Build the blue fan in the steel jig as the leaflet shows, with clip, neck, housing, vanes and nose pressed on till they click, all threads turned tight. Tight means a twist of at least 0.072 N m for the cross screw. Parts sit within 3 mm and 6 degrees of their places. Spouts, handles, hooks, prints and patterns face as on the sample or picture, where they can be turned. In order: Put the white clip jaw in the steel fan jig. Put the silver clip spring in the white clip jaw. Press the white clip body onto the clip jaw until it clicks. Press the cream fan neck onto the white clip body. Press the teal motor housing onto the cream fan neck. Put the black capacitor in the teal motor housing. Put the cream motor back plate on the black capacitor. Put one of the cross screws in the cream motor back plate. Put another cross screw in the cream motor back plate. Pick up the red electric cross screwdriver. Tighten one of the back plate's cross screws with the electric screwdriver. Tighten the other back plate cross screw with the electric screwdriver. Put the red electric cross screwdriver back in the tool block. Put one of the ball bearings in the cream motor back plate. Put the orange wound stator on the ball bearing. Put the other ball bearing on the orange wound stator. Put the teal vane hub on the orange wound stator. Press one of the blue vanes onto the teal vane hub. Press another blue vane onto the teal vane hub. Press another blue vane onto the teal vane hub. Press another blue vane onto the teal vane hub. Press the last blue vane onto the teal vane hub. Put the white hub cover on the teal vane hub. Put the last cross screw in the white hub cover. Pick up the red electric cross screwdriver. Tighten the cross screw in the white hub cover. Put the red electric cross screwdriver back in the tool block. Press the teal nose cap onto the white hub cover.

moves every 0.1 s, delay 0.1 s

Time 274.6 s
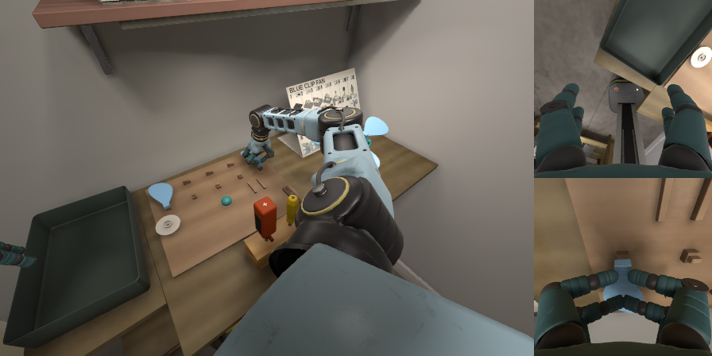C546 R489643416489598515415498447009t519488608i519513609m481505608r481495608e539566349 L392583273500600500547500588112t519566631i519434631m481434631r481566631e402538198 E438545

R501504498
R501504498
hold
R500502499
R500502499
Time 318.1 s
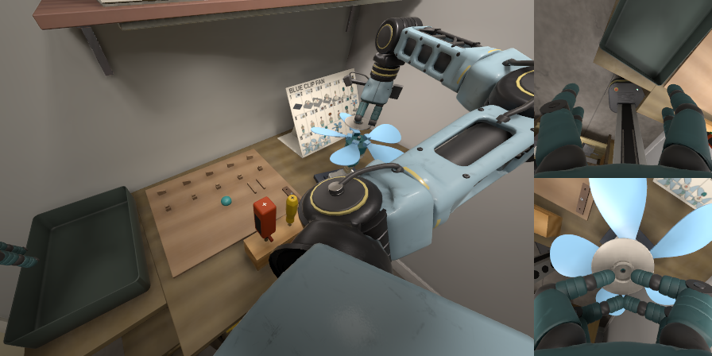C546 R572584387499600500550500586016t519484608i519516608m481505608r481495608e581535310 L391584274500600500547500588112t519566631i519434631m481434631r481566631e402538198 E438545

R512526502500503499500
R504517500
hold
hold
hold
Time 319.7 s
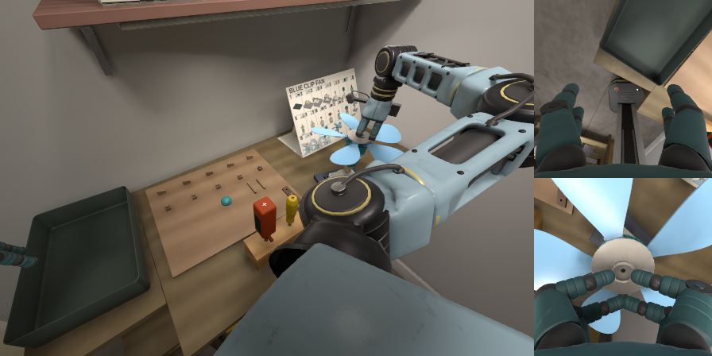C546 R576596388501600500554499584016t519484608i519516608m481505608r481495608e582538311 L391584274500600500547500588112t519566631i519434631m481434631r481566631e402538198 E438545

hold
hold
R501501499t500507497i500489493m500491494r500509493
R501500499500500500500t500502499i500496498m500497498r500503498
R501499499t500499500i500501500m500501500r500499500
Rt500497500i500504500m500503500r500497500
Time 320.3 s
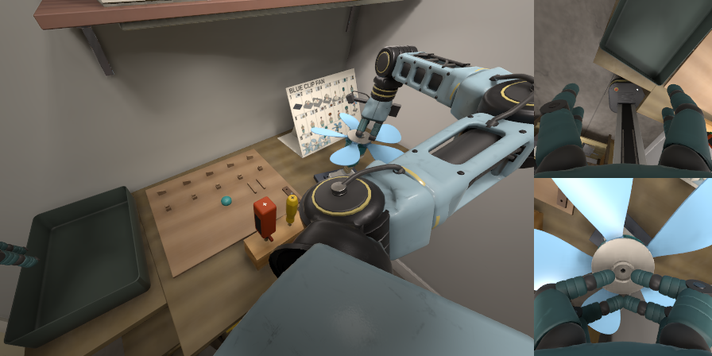C546 R576596388501600500554499584016t519484608i519516608m481506608r481494609e582538311 L392584274500600500547500588112t519566631i519434631m481434631r481566631e402538198 E438545

Rt500494500i500506500m500505499r500495499
R500498498t500489502i500509502m500516500r500483500
Rt500492502i500506501m500516501
Rt500497501i500503501r500487501
R500497498
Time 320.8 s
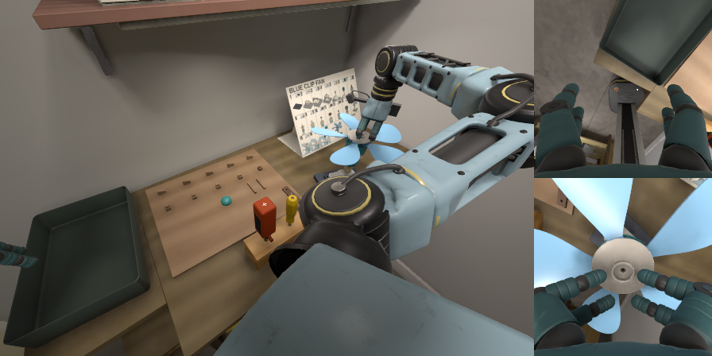C546 R576596388501600500554499584033t519474610i519524609m481520609r481480609e582538311 L391584274500600500547500588112t519566631i519434631m481434631r481566631e402538198 E438545

R501495499t500501499
R501490499
R501486498r500499500
R500488498
hold
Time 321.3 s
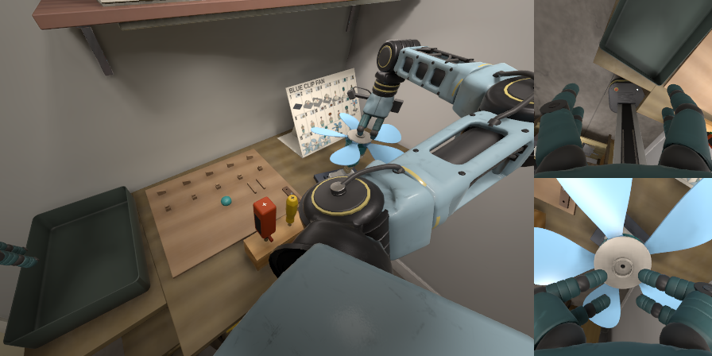C546 R576593388501600500554499584033t519475609i519524609m481524609r481476609e582537311 L391584274500600500547500588112t519566631i519434631m481434631r481566631e402538198 E438545

hold
hold
R491497497500499500500t500506500i500494500m500494500r500506500
R479495495500496499500t500502500i500498499m500498499r500502499
R461494492499489498500t500505498i500493497m500493497r500507497
R446495489498481496500t500505500i500495500m500495500r500505500
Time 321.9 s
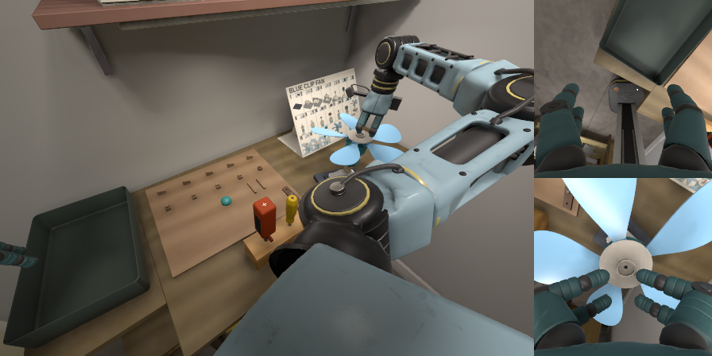C546 R573591387501600500553499585026t519479609i519521609m481521609r481479609e582537311 L391584274500600500547500588112t519566631i519434631m481434631r481566631e402538198 E438545

R433496487497474494500
R426497486497470493500t500504501i500496501m500496501r500504501
R423501486497468492500t500501500i500498500m500498500r500502500
R425507486498468492500t500505497i500492496m500492496r500508496
R436522487499469493500t500502499i500497499m500498499r500502499
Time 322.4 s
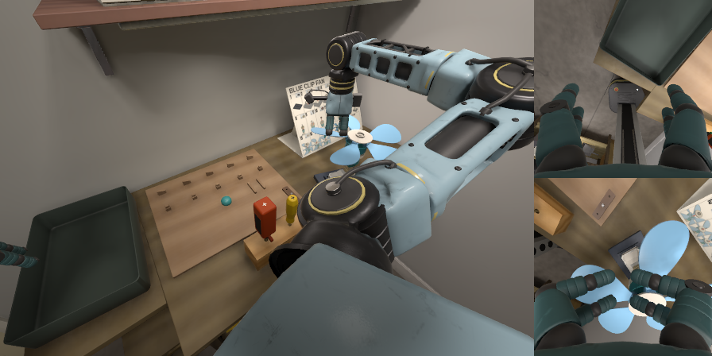C546 R546590383512599499518499598015t519484609i519516609m481516609r481484609e578534317 L391584274500600500547500588112t519566631i519434631m481434631r481566631e402538198 E438545

R450539489500470493500t500505497i500493496m500493496r500507496
R469557492501469493500t500499502i500502502m500502502r500498502
R484570495502468493500t500499502
R494576496502467493500e491511515
R498577497503467493500
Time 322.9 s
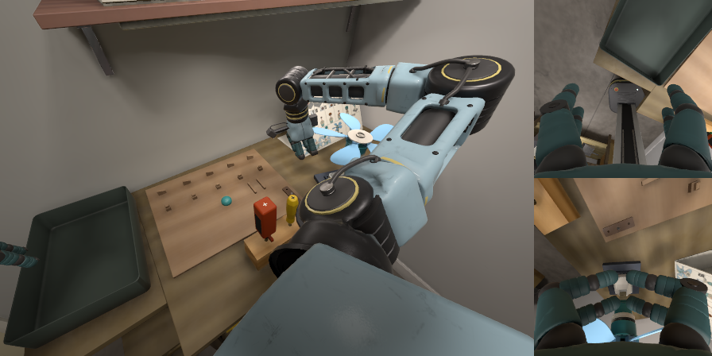C546 R526608379523597507472500596009t519487608i519512608m481512607r481488607e571537328 L392584274500600500547500588112t519566631i519434631m481434631r481566631e402538198 E438545

R500573497504470494500m500501501
R500566497504474495500
R501552497503482497500
R501537498502489499500
R501520499
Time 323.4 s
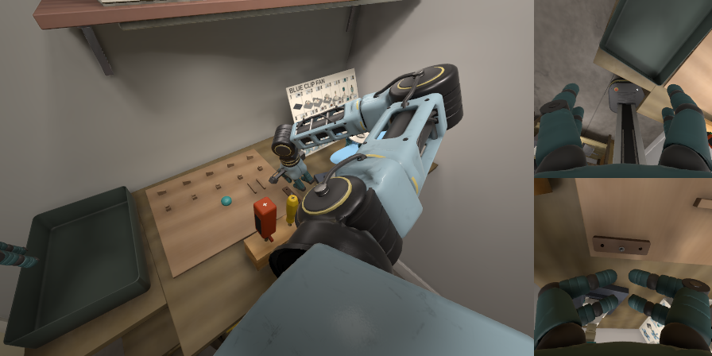C546 R525639379526594521436501577012t519486609i519514609m481514609r481486609e565542335 L392584273500600500547500588112t519566631i519434631m481434631r481566631e402538198 E438545

R501508499
hold
hold
hold
R500505499
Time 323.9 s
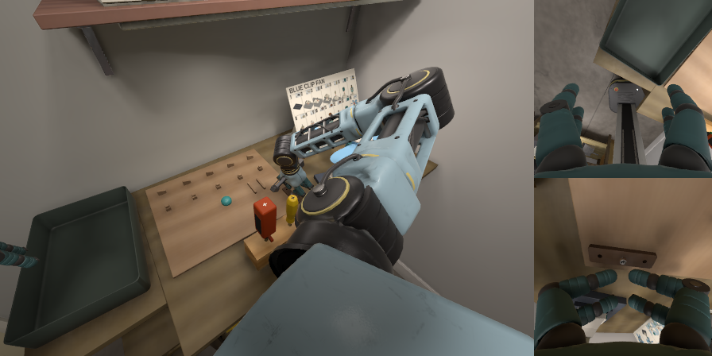C546 R526644379525594523433500574012t519486609i519514609m481514609r481486609e564544337 L392584273500600500547500588112t519566631i519434631m481434631r481566631e402538198 E438545

R500510499
R500512499
R501509499
R501505499
hold
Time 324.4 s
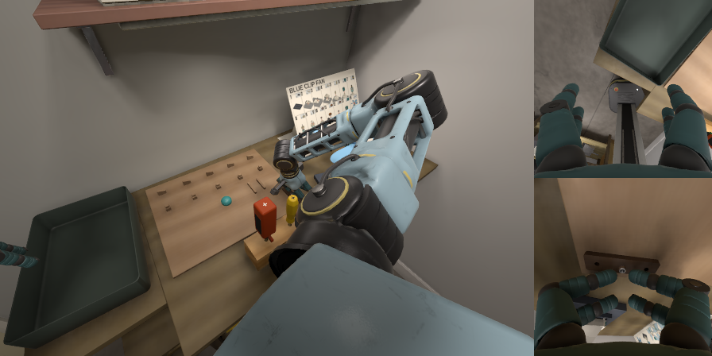C546 R526648379525594523433500574012t519486609i519514609m481514609r481486609e562545338 L392584273500600500547500588112t519566631i519434631m481434631r481566631e402538198 E438545

hold
hold
Rt500505500i500495500m500495500r500505500
R500500499
Rt500505500m500495500
Rt500505500i500495500m500495500r500505500
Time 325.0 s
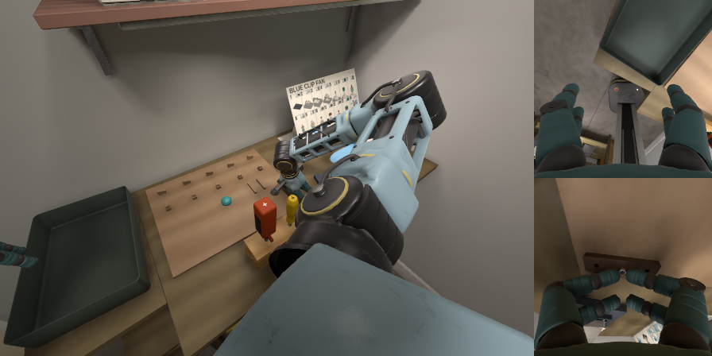C546 R526648379525594523433500574004t519490609i519510609m481510609r481490609e562546338 L392584273500600500547500588112t519566631i519434631m481434631r481566631e402538198 E438545

Rt500499500i500500501m500495500r500505500
Rt500499500i500501500m500495500
Rt500501499i500498499m500499499r500500499
Rt500504499i500496498m500498498r500501498
Rm500498497
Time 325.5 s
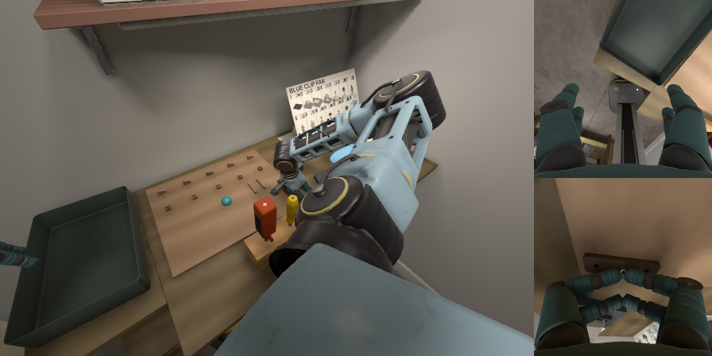C546 R526648379525594523433500574002t519491609i519509609m481507610r481493609e562546338 L392584274500600500547500588112t519566631i519434631m481434631r481566631e402538198 E438545

Rr500502498
hold
hold
hold
R500499499
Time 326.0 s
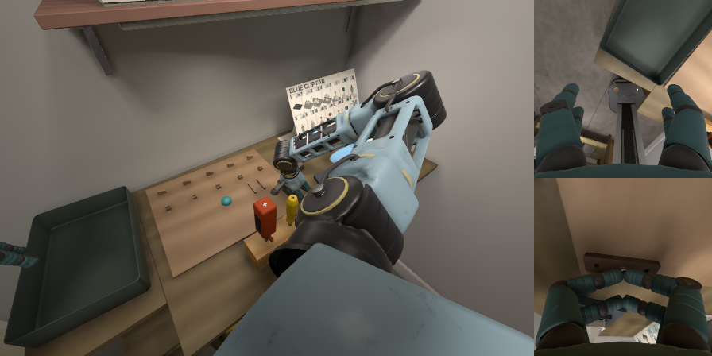C546 R526648379525594523433500574000t519493609i519509609m481506608r481493608e562546339 L392584274500600500547500588112t519566631i519434631m481434631r481566631e402538198 E438545

hold
R501497499
R501491499t500501499i500498498m500499499
R501483499
R500470499500503500500i500497498
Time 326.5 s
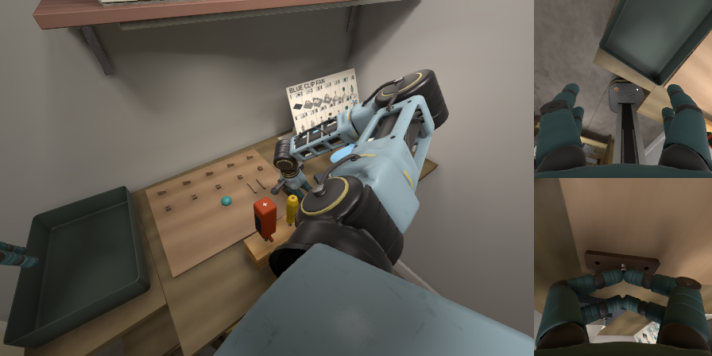C546 R526647379525594523433500574000t519493609i519508609m481506608r481493608e562545338 L392584273500600500547500588112t519566631i519434631m481434631r481566631e402538198 E438545

R500459499500506500500
R500447499500511500500e513489486
R500440499500515500500e513491486
R500435499500518500500
R501433499500519500500
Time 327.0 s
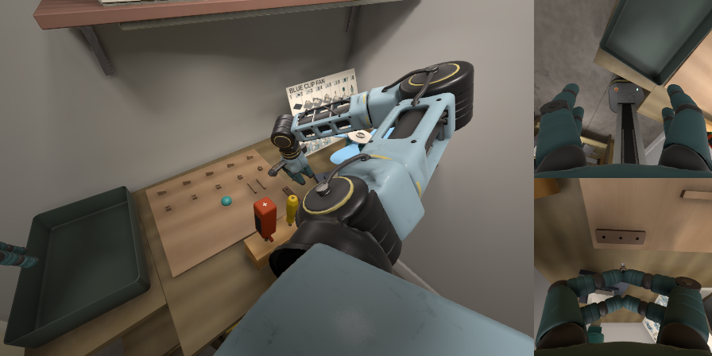C546 R525627379528594520443499582000t519493609i519508609m481506608r481493608e567540333 L392584273500600500547500588112t519566631i519434631m481434631r481566631e402538198 E438545

R502433499500520500500t500502499m500498499
R505434500500520499500i500497498r500502499
R515438502499520499500
R527443504499520499500
R542455507500520500500e510494485
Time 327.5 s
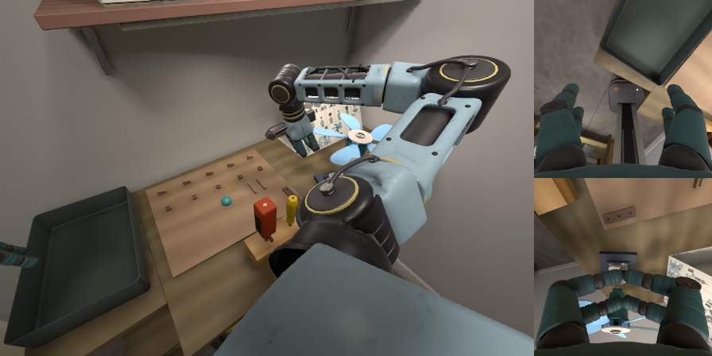C546 R528599380532594511469500595000t519493609i519508609m481506608r481493608e571537328 L392584274500600500547500588112t519566631i519434631m481434631r481566631e402538198 E438545

R553467509500520500500
R561478511500520500500
R564485511500519499500
R565489511500519499500
R565492512500519499500
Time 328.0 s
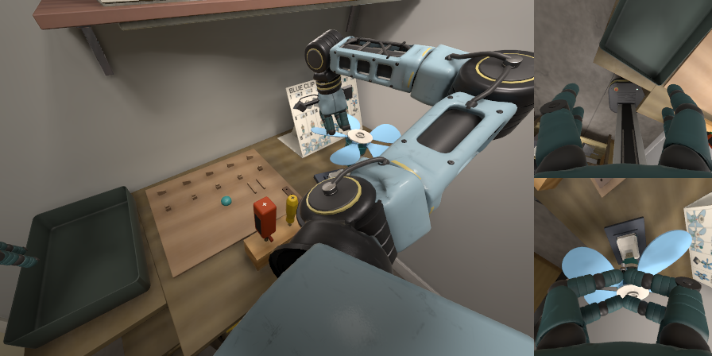C546 R552587384533594501498500600000t519493609i519508609m481506608r481493608e575533320 L392584274500600500547500588112t519566631i519434631m481434631r481566631e402538198 E438545

R563497511500518499500
R557503510501516499500
R543510507501511499500
R527514504501507499500
R513511501
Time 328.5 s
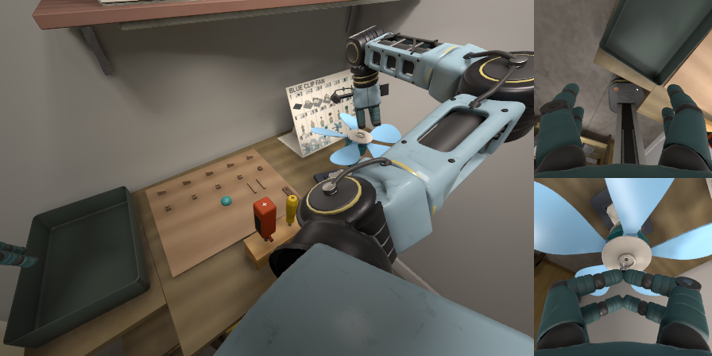C546 R575587389533594493521500598000t519493609i519508609m481506608r481493608e577533318 L391584274500600500547500588112t519566631i519434631m481434631r481566631e402538198 E438545

hold
R501501499i500497499r500501500
hold
hold
hold
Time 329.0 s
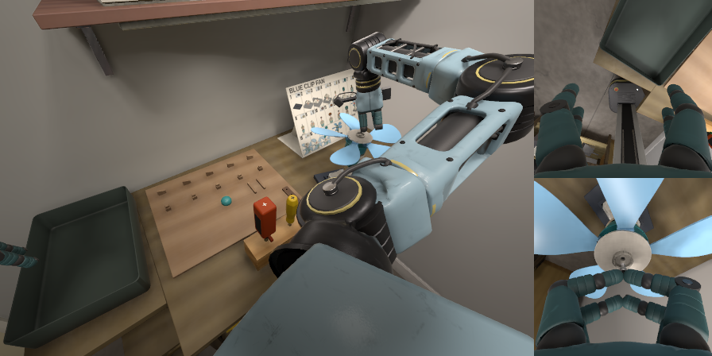C546 R577590389533594492523500597000t519493609i519508609m481506608r481493608e577534318 L391584273500600500547500588112t519566631i519434631m481434631r481566631e402538198 E438545

R501502498501500501500
R500504498
R500505498
R500504498
R500503498
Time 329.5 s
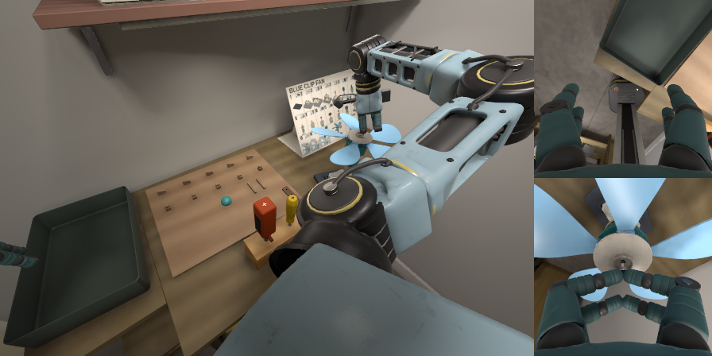C546 R577591389532594493523499597000t519493609i519508609m481506608r481493608e577534318 L391584274500600500547500588112t519566631i519434631m481434631r481566631e402538198 E438545

R501502499
R501502499
R501502499
R500502498
R500502498
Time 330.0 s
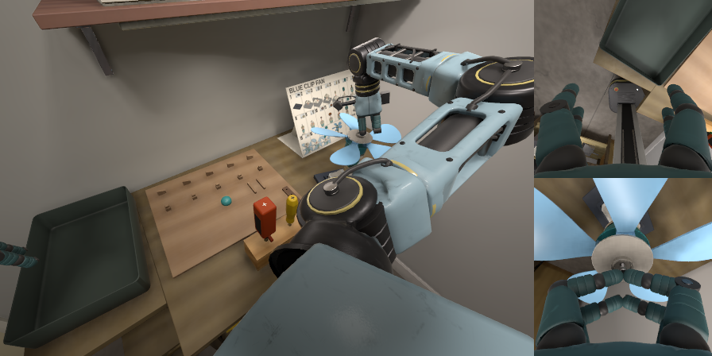C546 R577593389532594493523499597000t519493609i519508609m481506608r481493608e577535318 L391584273500600500547500588112t519566631i519434631m481434631r481566631e402538198 E438545

R500502498
hold
hold
hold
Rt500501499i500498498m500499499
Rt500501500i500499500m500499500r500501500
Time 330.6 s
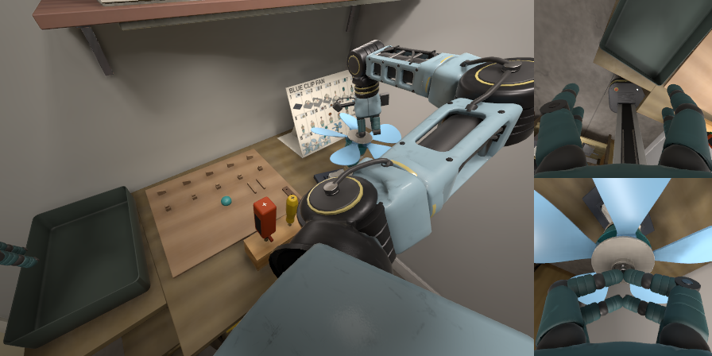C546 R577594389532594493523499597000t519493609i519508609m481506608r481493608e577535318 L391584273500600500547500588112t519566631i519434631m481434631r481566631e402538198 E438545

Rt500499500i500501500m500501500r500499500
Rt500496500i500504500m500503500r500496500
Rt500494500i500506500m500506500r500494500
Rt500494500m500506500
Rm500505500r500496500
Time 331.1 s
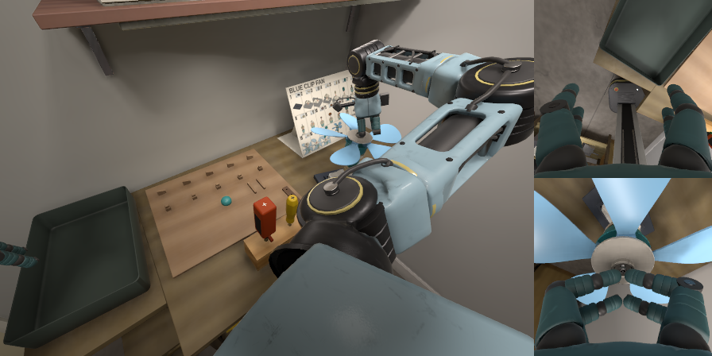C546 R577594389532594493523499597005t519490609i519511609m481509609r481490609e577535318 L391584273500600500547500588112t519566631i519434631m481434631r481566631e402538198 E438545

hold
hold
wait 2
R501498499
R501496499
R501491499
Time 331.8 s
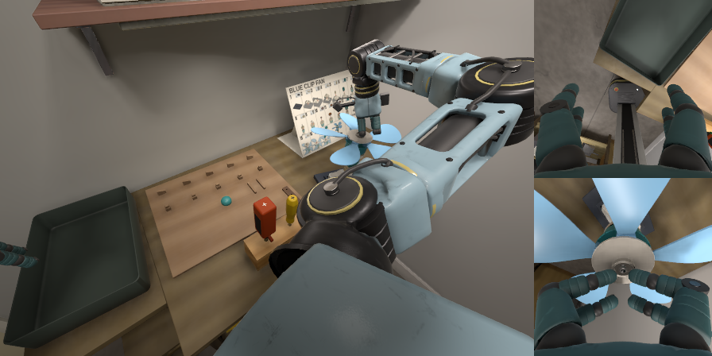C546 R577593389532594493523499597012t519486609i519514609m481514609r481486609e577535318 L391584274500600500547500588112t519566631i519434631m481434631r481566631e402538198 E438545

R500485498
R500479498
R500477498
R501483498
hold
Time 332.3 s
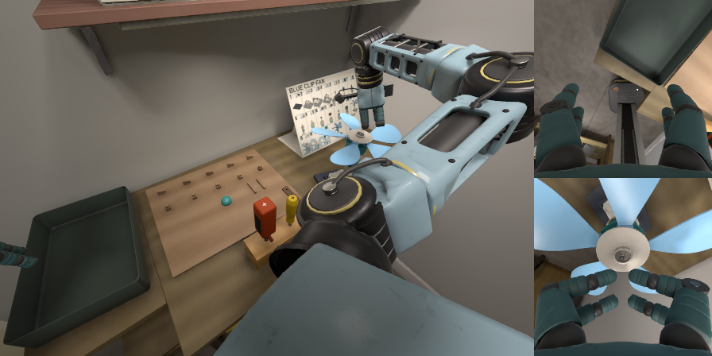C546 R577586389532594493523499597012t519486609i519514610m481514609r481486609e577533318 L391584273500600500547500588112t519566631i519434631m481434631r481566631e402538198 E438545

hold
R500499499
hold
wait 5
R500498498 L500498498
R500493498e501496500 L500493498e500493501
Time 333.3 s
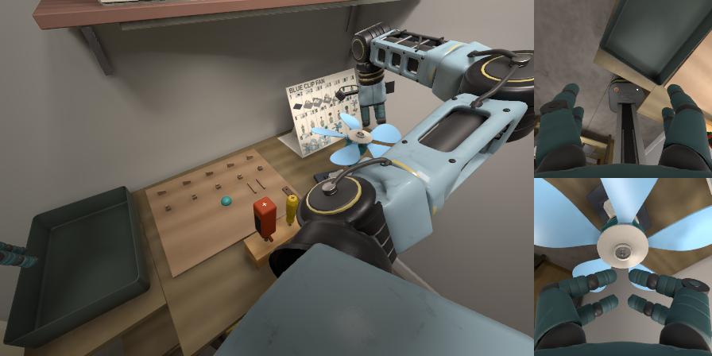C546 R577585389532594493523499597012t519486609i519514610m481514609r481486609e577533318 L391584273500600500547500588112t519566631i519434631m481434631r481566631e402538198 E438545

R500485498e501488500 L500485498e500486501
R501477498e501480501 L501477499e500477502
R501470498e500474501 L501470499e501473502
R501466498e499471501 L501466499e501470502
R501466499e499471501 L501467498e501470502
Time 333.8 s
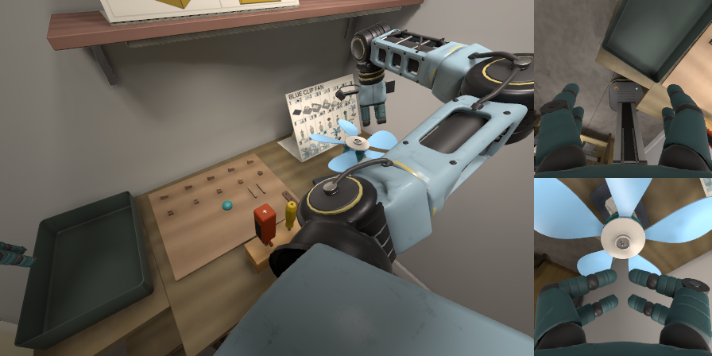C546 R577585389532594493523499597012t519486609i519514610m481514609r481486609e577535318 L391583274500600500547500588112t519566631i519434631m481434631r481566631e402539198 E438545

R501470499e499472501 L500471498e501471501
R500471499e499473501 L500472498e501473501
R500473498e499474501 L500473498e501474501
R500476498e500476500 L501476499e500476501
R500475498e500475500 L501475498e500475501
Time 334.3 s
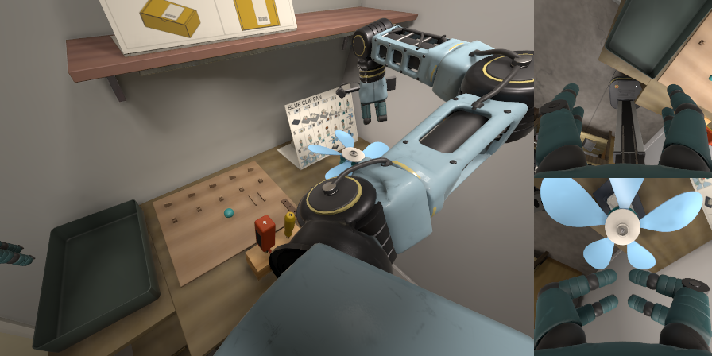C546 R577583389532594493523499597012t519486609i519514610m481514609r481486609e577534318 L391582273500600500547500588112t519566631i519434631m481434631r481566631e402538198 E438545

R501474498e500475501 L501474498e500475501
R501474498e500474501 L501474498e500474501
R501478498e500475501 L500478498e500476501
R500485499e500481501 L500485499e500482501
L500493499
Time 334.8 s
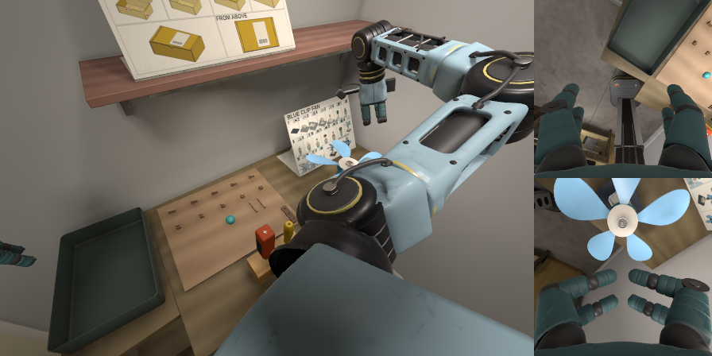C546 R577584389532594493523499597012t519486609i519514610m481514609r481486609e577534317 L391583273500600500547500588112t519566631i519434631m481434631r481566631e402538198 E438545

hold
hold
R501498498
hold
hold
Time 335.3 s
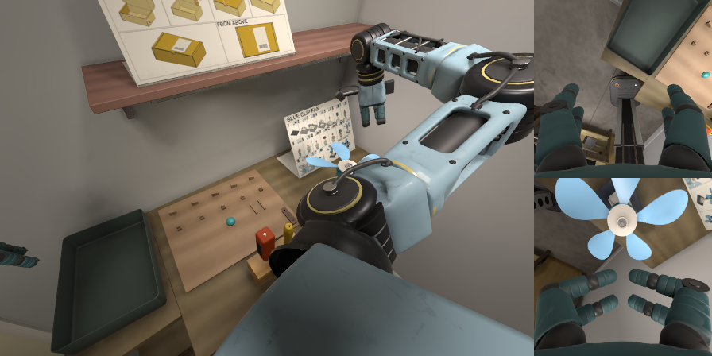C546 R577585389532594493523499597012t519486609i519514610m481514609r481486609e577533318 L391584274500600500547500588112t519566631i519434631m481434631r481566631e402538198 E438545

Rt500499502i500501502m500502503r500498503
Rt500490512i500511512m500511513r500489513
Rt500472521i500530521m500530522r500470522
Rt500459520i500542520m500542520r500458520
Rt500459510i500538512m500538512r500462512
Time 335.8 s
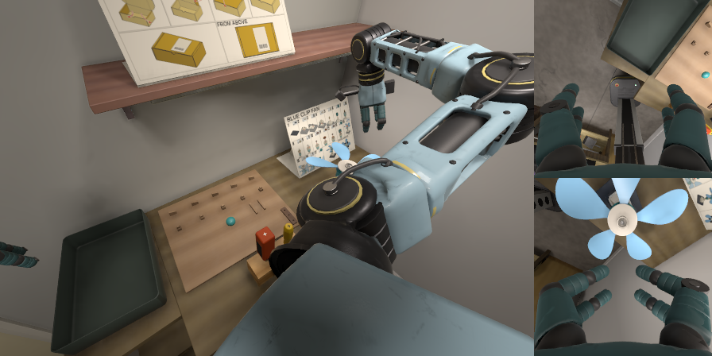C546 R577585389532594493523499597045t519469626i519530625m481529625r481470625e577533318 L391584274500600500547500588112t519566631i519434631m481434631r481566631e402538198 E438545

Rt500474502i500529503m500529503r500471503
Rt500487499i500516499m500516499r500484499
hold
hold
R493501493t500511500i500489500m500490500r500510500
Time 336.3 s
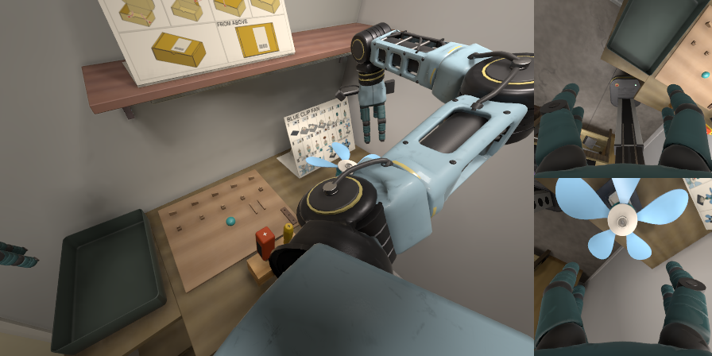C546 R577585389532594493523499597112t519434631i519565631m481565631r481435631e577533318 L391584274500600500547500588112t519566631i519434631m481434631r481566631e402538198 E438545

R485503486500501500500t500512500m500488500r500512500
R473508475500505499500i500489500m500489500r500511500
R463513467500509499500t500510499i500490499m500490499r500510499
R453518460499512498500t500510499i500490499m500490499r500510499
R447521456498514497500t500511500i500489500m500489500r500511500
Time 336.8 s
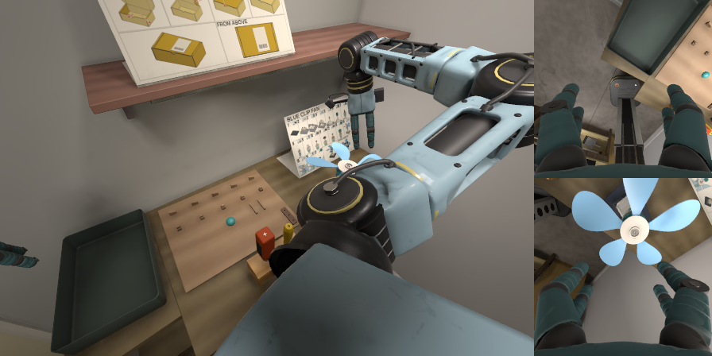C546 R567589381533594491529498596086t519449631i519551631m481552631r481448631e578533315 L391584273500600500547500588112t519566631i519434631m481434631r481566631e402538198 E438545

R445523453497516497500t500512500i500488500m500488500r500512500
R444524453497517497500t500512500i500488500m500488500r500512500
R444524452497517498500t500502500i500499500m500499500r500502500
R444524452497517498500t500504500i500493500m500493500r500507500
R444523452497516498500t500504500
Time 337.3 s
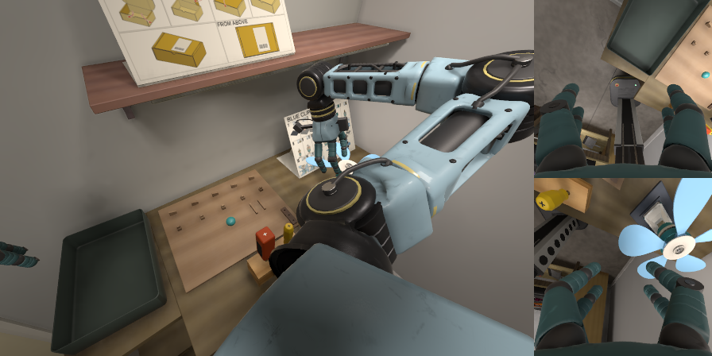C546 R543599361535592481550499586060t519462631i519539631m481539631r481461631e577533317 L391584274500600500547500588112t519566631i519434631m481434631r481566631e402538198 E438545

R444523452497516498500t500505500i500495500m500495500r500505500e483514529
R443524452497517498500t500502500e481518532
R443524452497517498500t500505499i500492499m500492499r500508499e477522534
R444524452496517498500t500501500i500499500m500499500r500501500
R445524452496516498500
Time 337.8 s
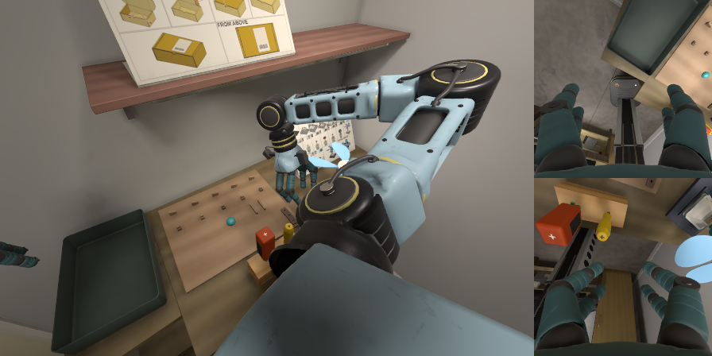C546 R517610339533589468571499570046t519469631i519531631m481531631r481469631e568540332 L392584274500600500547500588112t519566631i519434631m481434631r481566631e402538198 E438545

R448524455497515499500m500502500
R454523460497513499500t500499500
R466521470498509500500
R478518479
R488512489
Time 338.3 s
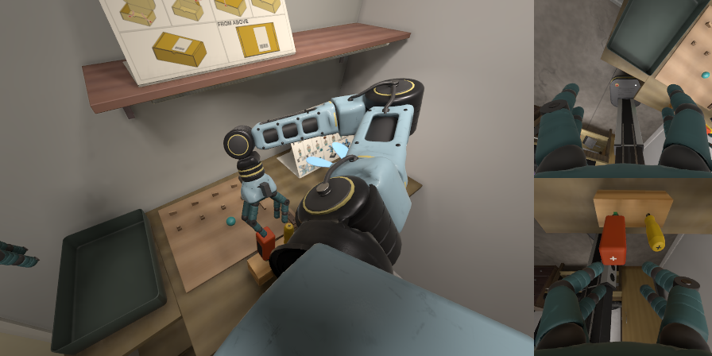C546 R500619325530587460581499558050t519467631i519533631m481533631r481467631e558549342 L392584274500600500547500588112t519566631i519434631m481434631r481566631e402538198 E438545

hold
R499501498500501501500
hold
hold
R500508500
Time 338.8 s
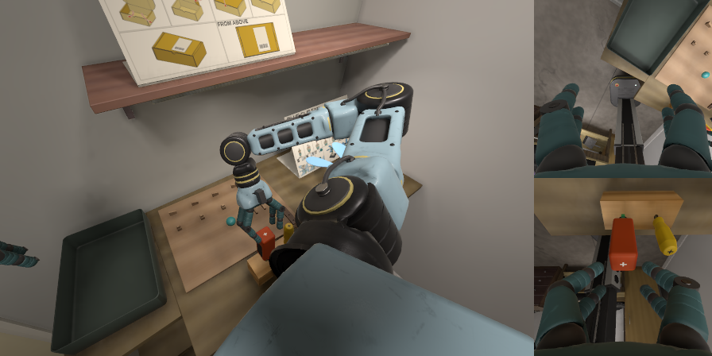C546 R497622323528587459582500557050t519467631i519533631m481533631r481467631e555551344 L392584274500600500547500588112t519566631i519434631m481434631r481566631e402538198 E438545

R500518501499501499500
R500528500
R500532499
R500531499
R500527499
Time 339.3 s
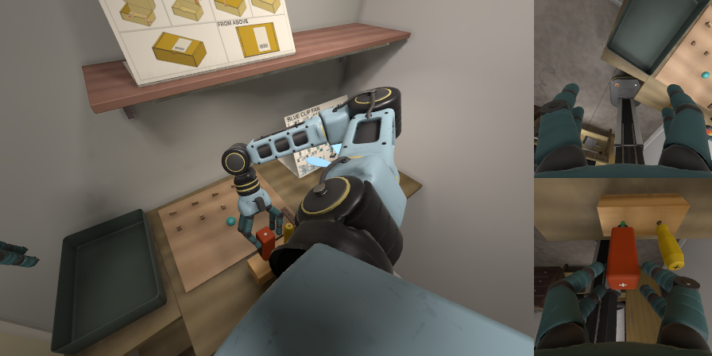C546 R497631324529586458583500556050t519467631i519533631m481533631r481467631e553554345 L392584274500600500547500588112t519566631i519434631m481434631r481566631e402538198 E438545

R500520498
R501514498
R501507498
R501503499
hold
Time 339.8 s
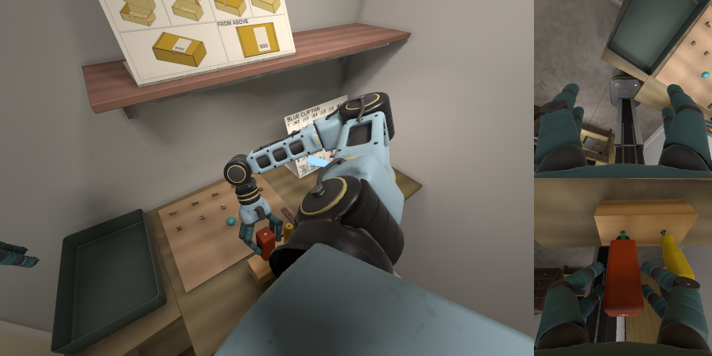C546 R497639324529586458583500556050t519467631i519533631m481533631r481467631e550557346 L392584274500600500547500588112t519566631i519434631m481434631r481566631e402538198 E438545

hold
Rt500506500i500494500m500494500r500506500
Rt500512500i500488500m500488500r500512500
Rt500506500i500494500m500494500r500506500
Rt500509497i500485496m500485496r500515496
Rt500522491i500465484m500466485r500533485
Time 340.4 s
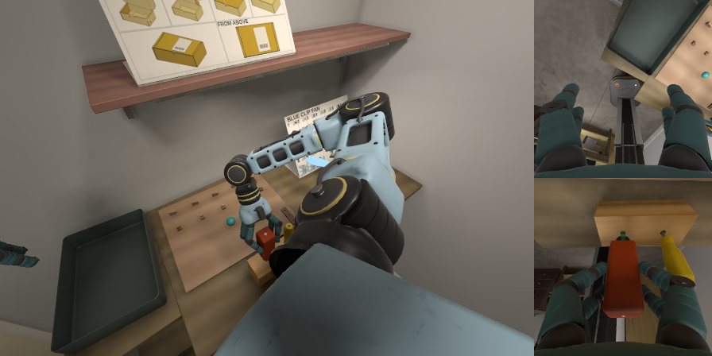C546 R497639324528586458583500556039t519473631i519528632m481528632r481473632e550557346 L392584274500600500547500588112t519566631i519434631m481434631r481566631e402538198 E438545

Rt500534483i500451469m500451469r500548469
Rt500534482i500450466m500450467r500549467
Rt500533483i500450467
Rr500548468
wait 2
R500489499
R500479499
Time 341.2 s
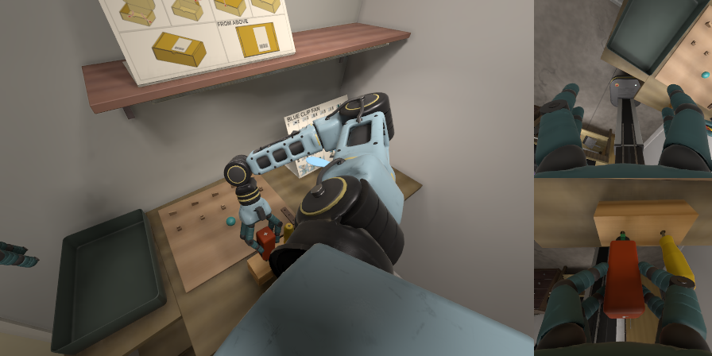C546 R497639324529586458583500556035t519475630i519526631m481526631r481475631e550558346 L392584274500600500547500588112t519566631i519434631m481434631r481566631e402538198 E438545

R500469499
R500464498
R500462498
R500460499
R500455499500499500500
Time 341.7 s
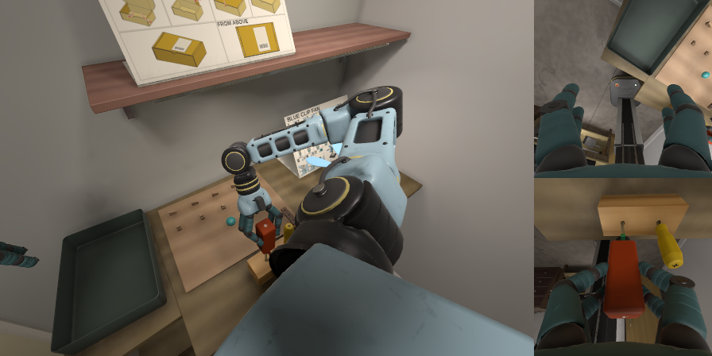C546 R497627324528586459583500556035t519475630i519526631m481526631r481475631e553553345 L392584273500600500547500588112t519566631i519434631m481434631r481566631e402538198 E438545

R500447499500498500500
R501439498500496500500
R502434498499495499500
R506433502499494499500e501502500
R511435507499493499500e502501499
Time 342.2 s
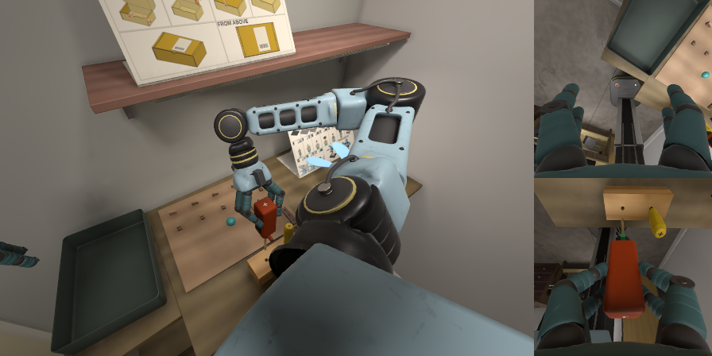C546 R497604324530587460581500559035t519475630i519526631m481526631r481475631e557549342 L392584274500600500547500588112t519566631i519434631m481434631r481566631e402538198 E438545

R521446517499493499500e511487492
R531458525500494499500e518468482
R541472533500494499500e522454472
R547482538500493499500e521449466
R550490542500493499500e515451465
